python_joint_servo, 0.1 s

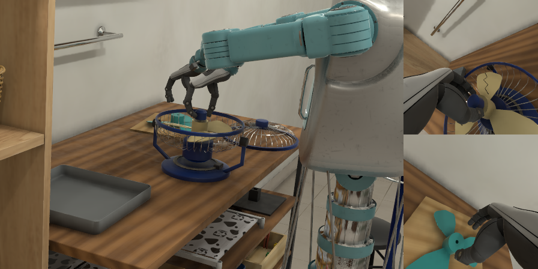R joints 75 43 -90 49 -118 38 -137, 644 -447 98, 0 0 -100, 94 -35 0, 60, tips 15 9 124, 21 84 126, 4 84 125. L joints 80 -8 -95 83 44 -108 123, 448 -62 174, 0 1 -100, -83 -56 0, 30, tips 16 -22 125, 22 -68 126, 4 -67 125. Torso joints 340. Base. Camera -67 1688 642, 27 -92 -28, -95 -30 9
right.servo_j([1.304, 0.755, -1.564, 0.863, -2.065, 0.672, -2.395])
right.gripper.move(0.060)
right.move_thumb(0.015, 0.009, 0.124)
right.move_index(0.021, 0.084, 0.126)
right.move_middle(0.004, 0.084, 0.125)
left.servo_j([1.394, -0.142, -1.652, 1.453, 0.773, -1.883, 2.145])
left.gripper.move(0.030)
left.move_thumb(0.016, -0.022, 0.125)
left.move_index(0.022, -0.068, 0.126)
left.move_middle(0.004, -0.067, 0.125)
torso.move(0.340)
base.move(0.000, 0.000, 0.000)

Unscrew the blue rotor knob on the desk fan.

right.servo_j([1.302, 0.753, -1.564, 0.858, -2.065, 0.670, -2.397])
right.move_index(0.021, 0.085, 0.126)
left.servo_j([1.422, 0.025, -1.692, 1.683, 0.687, -1.632, 1.812])
left.gripper.move(0.035)
left.move_thumb(0.016, -0.019, 0.125)
left.move_index(0.022, -0.073, 0.126)
left.move_middle(0.004, -0.072, 0.125)
